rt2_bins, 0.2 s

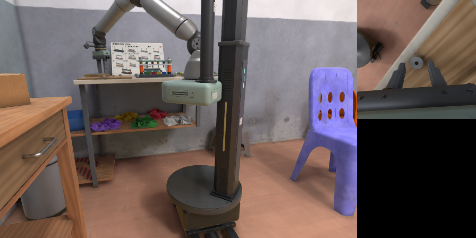R 663 74 849, 0 0 -100, 100 -2 0, 44. Base. Camera -402 906 876, 51 -82 -26, -85 -52 -1

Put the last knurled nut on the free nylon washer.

0 128 128 119 128 128 128 153 128 128 128
